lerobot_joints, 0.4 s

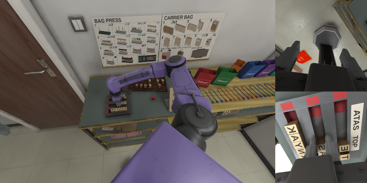R joints 87 57 72 104 -73 -84 22, 481 -254 51, 0 1 -100, 78 -63 0, 21. L joints 152 41 54 105 98 110 -166, 427 176 406, 0 0 -100, 0 -100 0, 94. Torso joints 776. Head -46 51. Camera 103 -55 687, 44 -45 -78, -72 -69 0
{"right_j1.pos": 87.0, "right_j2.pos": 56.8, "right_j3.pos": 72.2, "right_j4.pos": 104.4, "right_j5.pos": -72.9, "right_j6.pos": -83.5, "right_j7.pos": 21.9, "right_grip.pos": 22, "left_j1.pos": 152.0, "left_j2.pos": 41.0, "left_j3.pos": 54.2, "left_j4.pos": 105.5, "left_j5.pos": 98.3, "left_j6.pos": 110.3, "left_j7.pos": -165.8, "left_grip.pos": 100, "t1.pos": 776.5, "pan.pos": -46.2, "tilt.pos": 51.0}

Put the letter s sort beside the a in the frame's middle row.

{"right_j1.pos": 86.9, "right_j2.pos": 57.2, "right_j3.pos": 72.0, "right_j4.pos": 104.8, "right_j5.pos": -73.1, "right_j6.pos": -83.4, "right_j7.pos": 21.8, "right_grip.pos": 0, "left_j1.pos": 152.0, "left_j2.pos": 41.0, "left_j3.pos": 54.2, "left_j4.pos": 105.5, "left_j5.pos": 98.3, "left_j6.pos": 110.3, "left_j7.pos": -165.8, "left_grip.pos": 100, "t1.pos": 776.5, "pan.pos": -46.2, "tilt.pos": 51.0}
